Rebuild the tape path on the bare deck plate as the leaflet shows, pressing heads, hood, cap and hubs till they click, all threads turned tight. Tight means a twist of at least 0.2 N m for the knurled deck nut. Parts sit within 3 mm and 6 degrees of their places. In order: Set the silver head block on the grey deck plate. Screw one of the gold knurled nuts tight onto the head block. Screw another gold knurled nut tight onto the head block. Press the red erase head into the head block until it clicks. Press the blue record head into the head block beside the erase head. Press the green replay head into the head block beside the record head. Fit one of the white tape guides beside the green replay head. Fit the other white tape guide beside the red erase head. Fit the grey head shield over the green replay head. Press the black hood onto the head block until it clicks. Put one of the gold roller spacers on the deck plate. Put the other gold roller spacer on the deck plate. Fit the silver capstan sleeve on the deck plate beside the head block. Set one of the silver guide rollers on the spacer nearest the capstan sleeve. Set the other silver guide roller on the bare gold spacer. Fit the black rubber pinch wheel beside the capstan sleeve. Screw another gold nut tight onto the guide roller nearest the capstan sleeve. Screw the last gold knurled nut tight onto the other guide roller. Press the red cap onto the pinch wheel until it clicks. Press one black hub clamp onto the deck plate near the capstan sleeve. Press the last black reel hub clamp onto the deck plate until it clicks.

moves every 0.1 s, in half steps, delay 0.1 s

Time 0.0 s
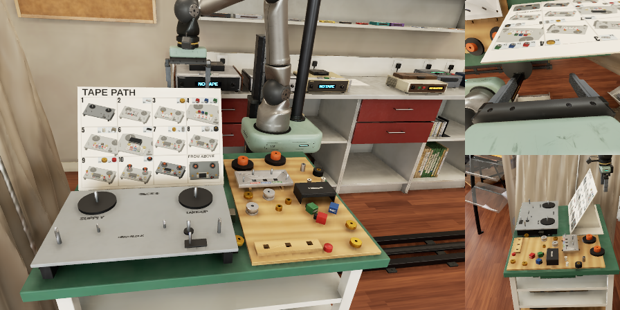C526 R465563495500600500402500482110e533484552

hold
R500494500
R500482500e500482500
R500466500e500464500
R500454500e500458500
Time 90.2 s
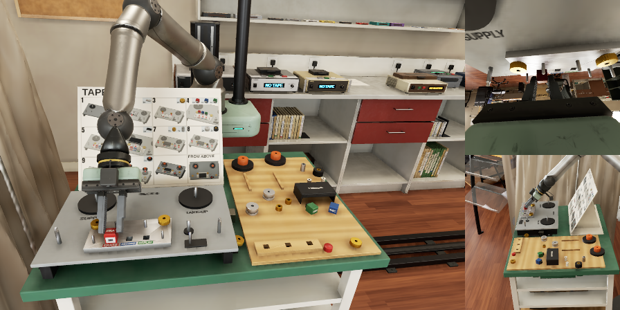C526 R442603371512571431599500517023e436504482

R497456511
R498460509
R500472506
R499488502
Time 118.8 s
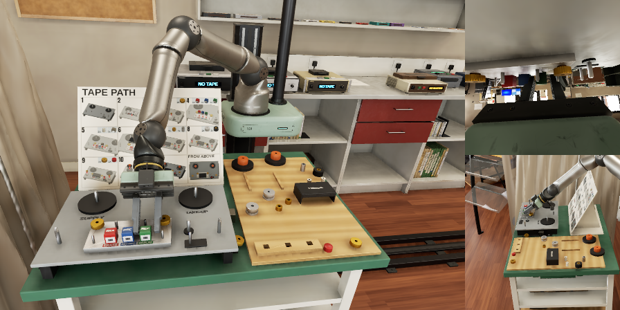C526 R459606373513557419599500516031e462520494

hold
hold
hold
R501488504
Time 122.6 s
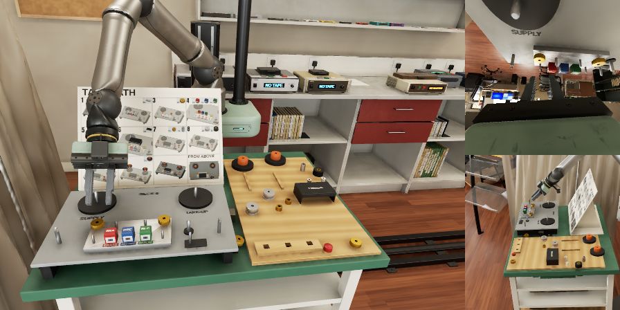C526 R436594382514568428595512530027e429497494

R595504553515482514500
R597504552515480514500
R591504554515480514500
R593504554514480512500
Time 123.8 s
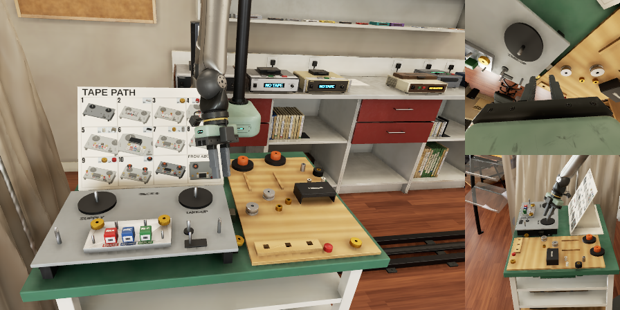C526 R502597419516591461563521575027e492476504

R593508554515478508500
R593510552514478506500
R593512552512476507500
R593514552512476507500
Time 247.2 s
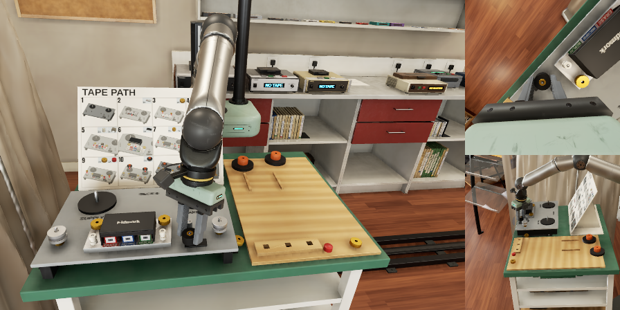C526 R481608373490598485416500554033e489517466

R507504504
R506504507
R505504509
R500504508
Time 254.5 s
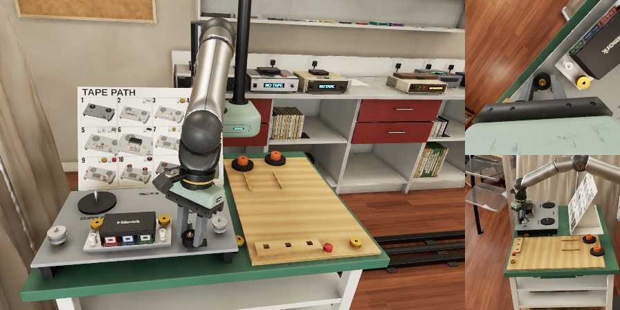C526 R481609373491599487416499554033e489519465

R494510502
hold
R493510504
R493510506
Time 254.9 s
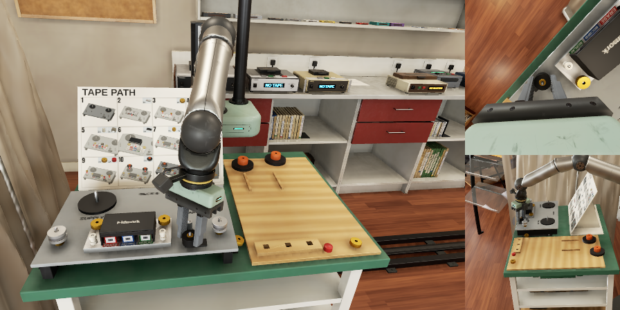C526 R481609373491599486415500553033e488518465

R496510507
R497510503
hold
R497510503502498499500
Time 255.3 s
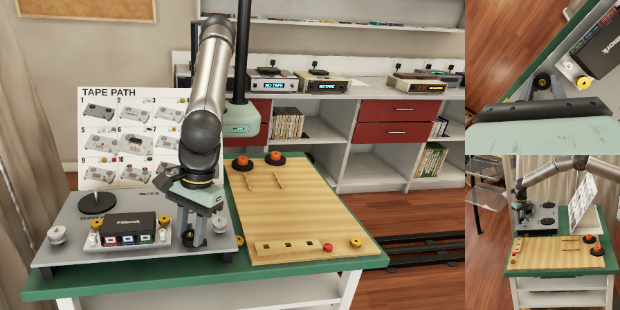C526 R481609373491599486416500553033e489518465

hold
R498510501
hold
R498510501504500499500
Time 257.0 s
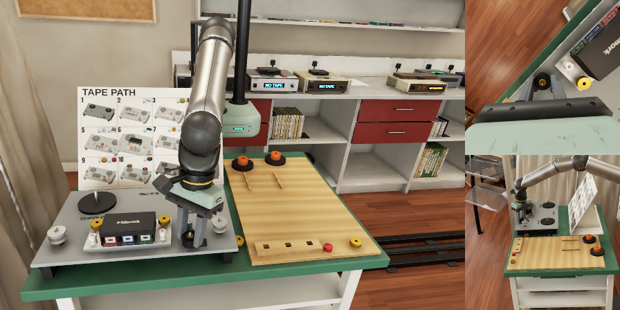C526 R481609373492599487415500553033e488519465

hold
R500500500500500500500
hold
hold
hold
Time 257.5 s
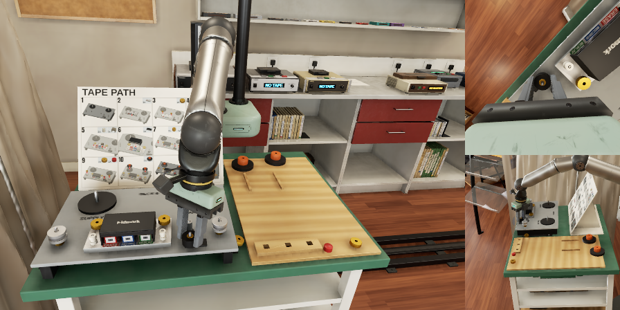C526 R481609373491599487415500553033e488518465

hold
R500502500500500500510
R500502500500500500507
hold
hold
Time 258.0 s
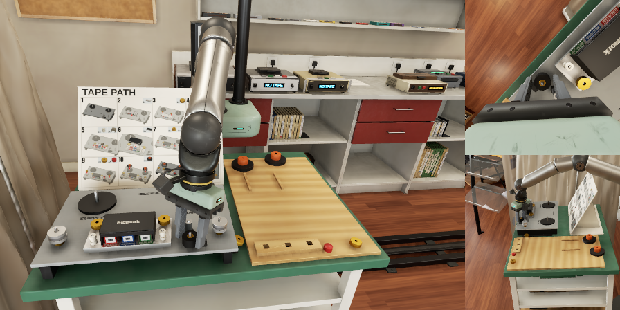C526 R481610373491599487415500553039e488518465

hold
hold
R500484500
R501468502
R503454503
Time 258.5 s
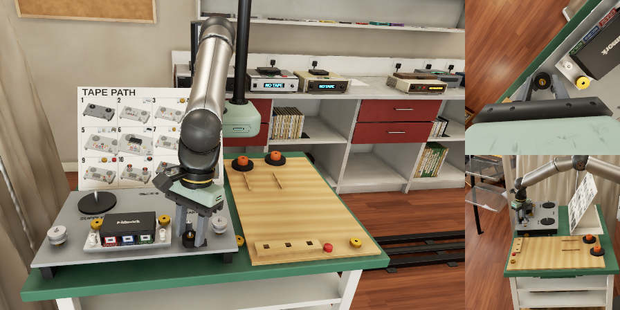C526 R481606373492599487415500553040e488517466

R508452506501504502500
R532464516495520512500
R558480527492536521500
R575490536487544527500
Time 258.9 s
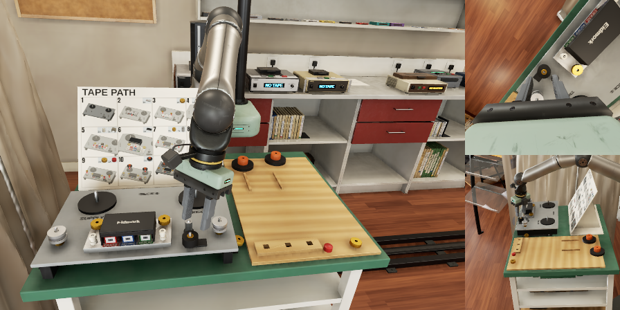C526 R486599376484598486421496561040e493512469

R576496538483546528500
R578498539479546529500
R580502539478546530500
R578512537475542528500
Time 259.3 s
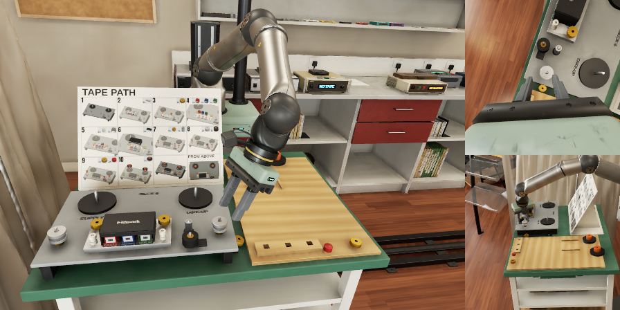C526 R503598384458589483449493586040e517512477

R570526533474538524500
R542552523482526516500
R513570509490514509500
R491560498
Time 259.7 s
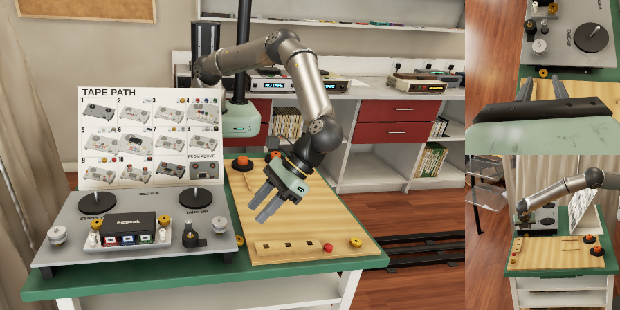C526 R516606390441579482472501596040e535524484

R486538496498500501500
R489518497
R496506499500500500500
hold
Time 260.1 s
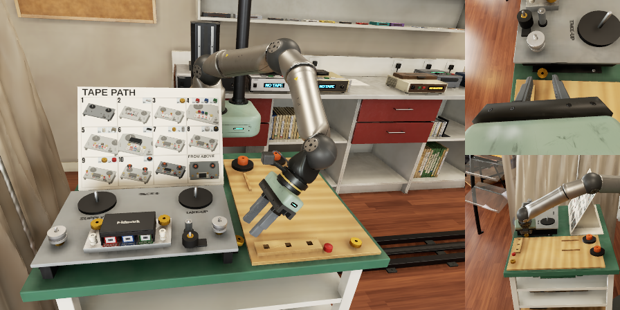C526 R513613390440578481473502596040e536530482

hold
R493512498503502503500
R484522494504502507500
R479528492504502507500
R477528492
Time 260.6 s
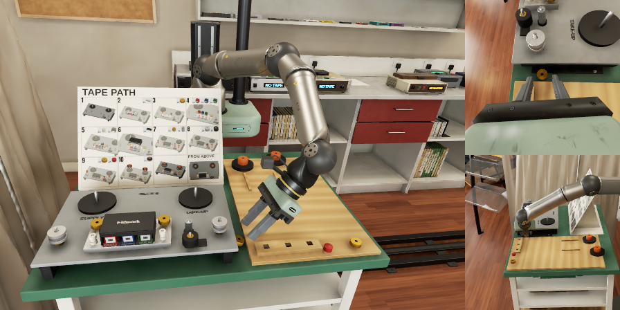C526 R512616389438576483474500597040e536534480

R479526494501500502500
R482522497
R489512497
hold
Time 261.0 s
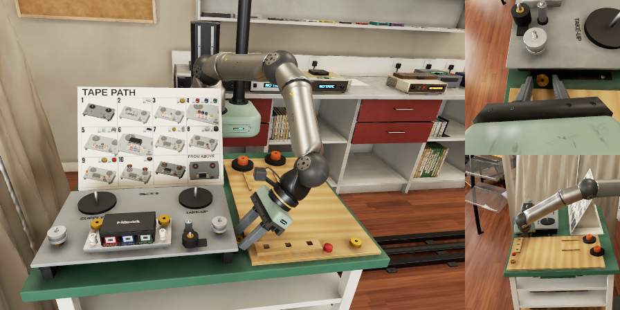C526 R507621388436575484474498597040e534538478

hold
hold
R500500500500500500474
hold
hold
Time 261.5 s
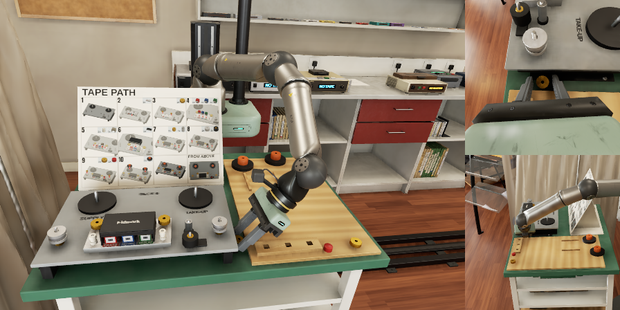C526 R507622387436575484474498597035e534539478

hold
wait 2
R507484502
R513466502
R515450502502498499500
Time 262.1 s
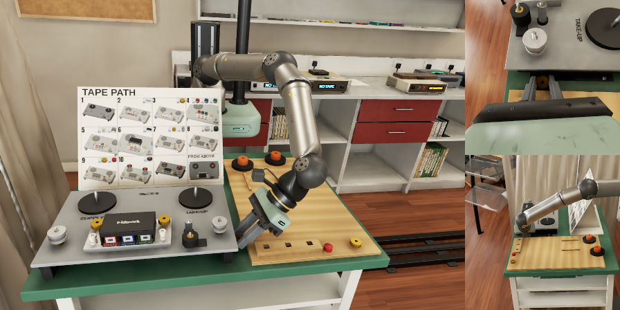C526 R507621388436575484474498597025e534538478

R511440501503496497500
R500424500507490494500
R491410497510482491500
R481406493512476486500
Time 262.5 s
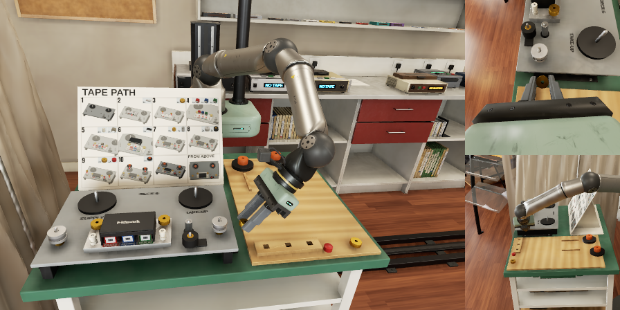C526 R509607388439577484470496595025e533528481

R476414490513468481500
R467444487516454476500
R461480487517442474500
R460514485513440473500
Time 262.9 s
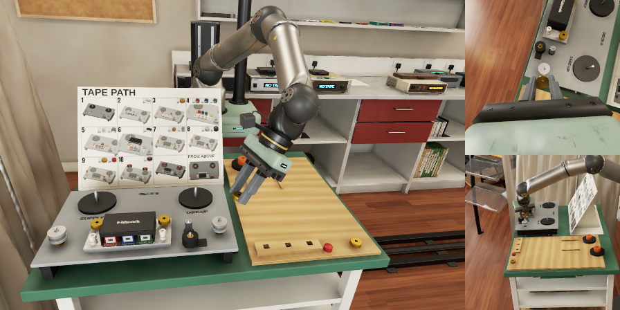C526 R504590386455587478445493583025e521508483

R465536487508444477500
R479542492504464484500
R491538497500484494500
R498524501
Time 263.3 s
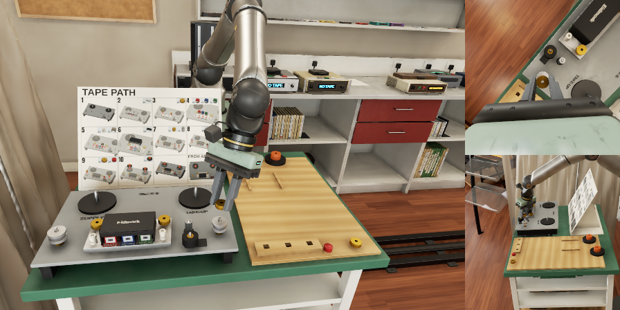C526 R496595383480594472417499556025e504500480

hold
R500500500500500500500
R502500499
hold
hold
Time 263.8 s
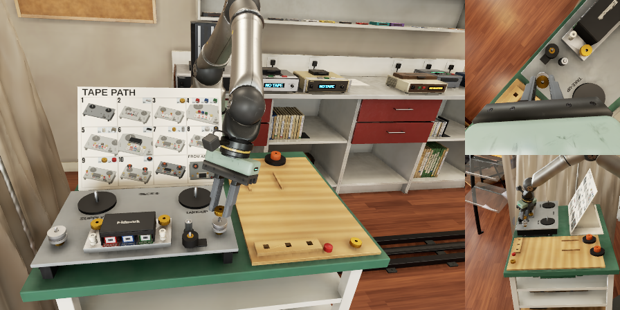C526 R496599383481594471416500554025e504501480

R499502498
R497506497499500498500
R498510499
R498510501
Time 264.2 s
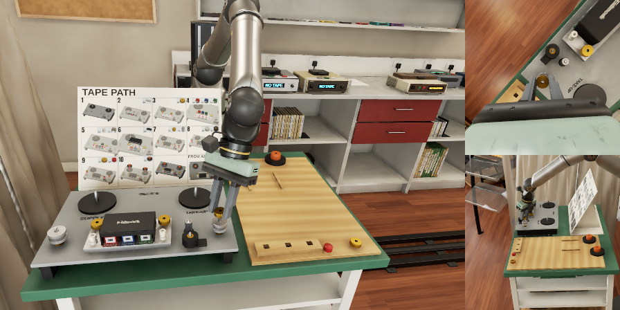C526 R496600383482594471416500554025e503501479

R500510500
R500510500
R500508500
hold
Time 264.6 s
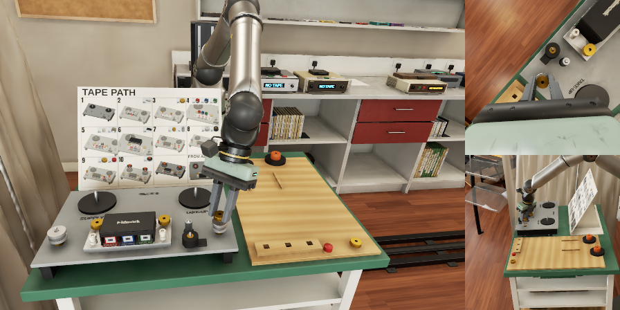C526 R496602383482594471416500554025e504502478

hold
R500502500500516500500
R500502500500532500500
R498502501500542500500
R498502501500550500500
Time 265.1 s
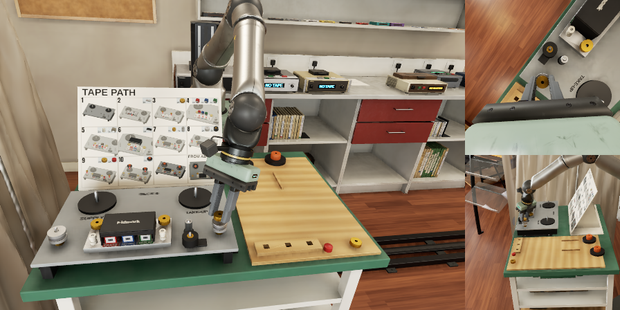C526 R496602383478594473423500564025e506504478

R498502501500554500500
R499502502500552500500
R499502502500546500500
R498500501500538500500
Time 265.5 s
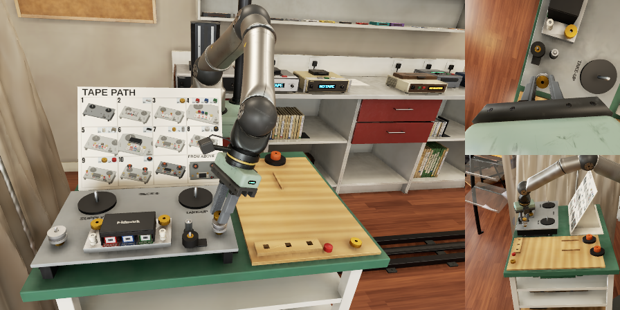C526 R495602383469594485457500590025e512513475

R500496500500522500500
R500492500
R500490500
hold
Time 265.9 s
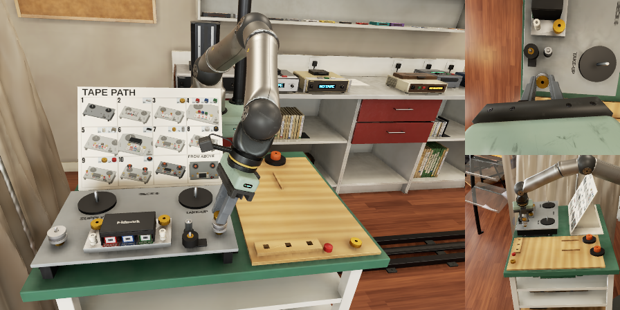C526 R495602383468594490470500595025e513515474

hold
R500496500500500500510
R500500500
hold
hold
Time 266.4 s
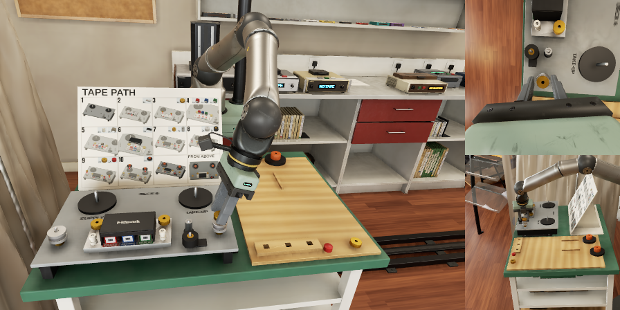C526 R495601383468594489470500595035e513515474

hold
R500502500500500500491
R500502500
hold
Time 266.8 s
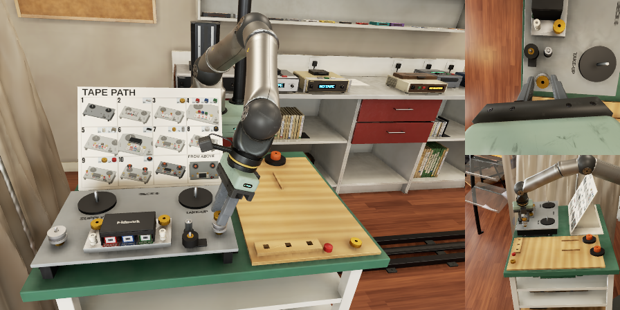C526 R495602383468594490470500595027e513515474

hold
R516504497
R530506497
R523506508
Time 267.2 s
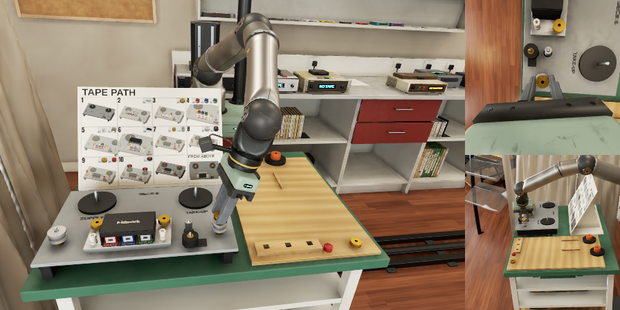C526 R497602383467594490470500595027e514516474

R503504516
R471502507500498500500
R448500495
R456500484
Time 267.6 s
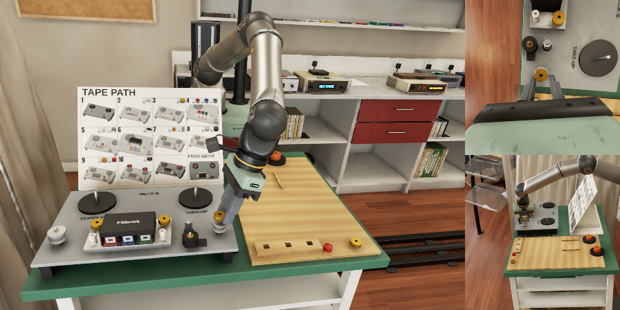C526 R498603384468594489468501595028e514514475

R488500481
R529500491
R552500507498498501500
R543500518
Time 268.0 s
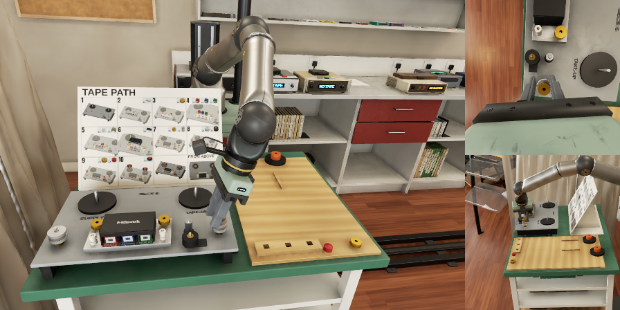C526 R493603382467594491470499595028e512517472

R510500520498498499500
R471500507
R448500493
R458500483
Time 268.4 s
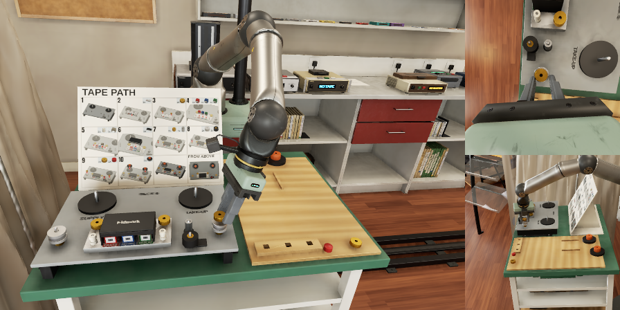C526 R496603384468594488467501594028e513514475

R488500481
R529500493
R552500507500498500500
R543500517
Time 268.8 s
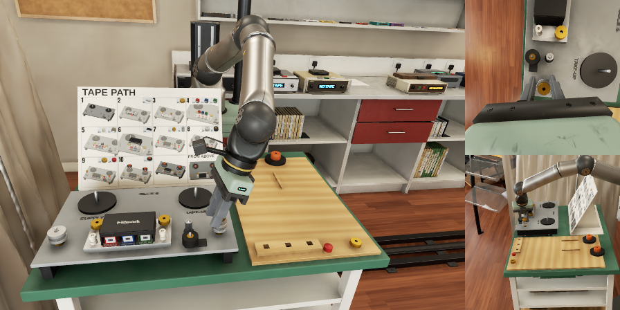C526 R493603382467594490469499595028e512517473

R508498519498498499500
R471498507
R450498494500500500500
R459500483
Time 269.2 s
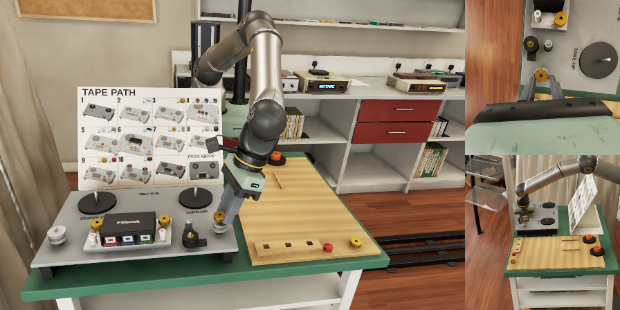C526 R498603384468594488466501594028e514513475

R490500482
R527500494
R550500508500498500500
R543500517
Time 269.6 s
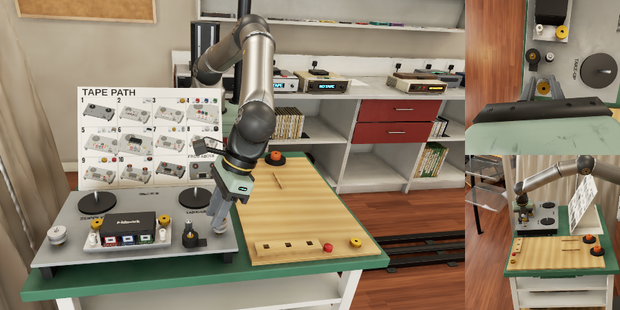C526 R493603382467594490467499594028e512516473

R510500520498498499500
R471500507
R450500492
R459500483
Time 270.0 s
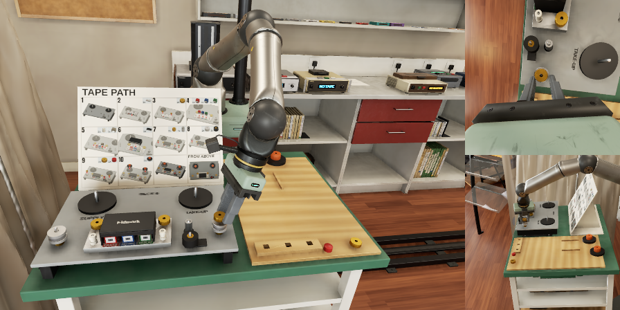C526 R498603384468594487464501593028e514513476

R492500481502500501500
R529500493
R550500508
R541500519
